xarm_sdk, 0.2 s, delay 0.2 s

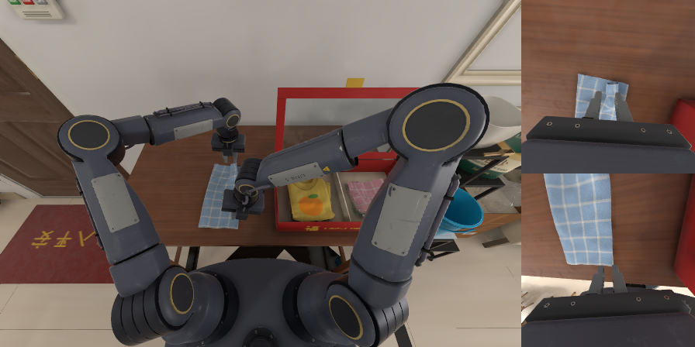R 297 74 67, 0 24 -97, 0 -97 -24, 14. L 529 118 67, 5 7 -100, 0 -100 -7, 24. Base. Head 0 54. Camera 46 1 649, 58 0 -81, 0 -100 0
right.set_servo_cartesian([296.7, 73.6, 66.8, -165.9, 0.1, -0.1])
right.set_gripper_position(106)
left.set_servo_cartesian([529.0, 117.6, 67.0, -176.1, -2.9, -0.3])
left.set_gripper_position(185)
base.move(0.0, 0.0, 0.0)
head.move(0.1, 54.3)

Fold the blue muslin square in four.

right.set_servo_cartesian([296.7, 73.3, 66.6, -165.9, 0.1, -0.1])
left.set_servo_cartesian([529.3, 129.1, 71.3, -176.6, -2.8, -3.3])
left.set_gripper_position(247)
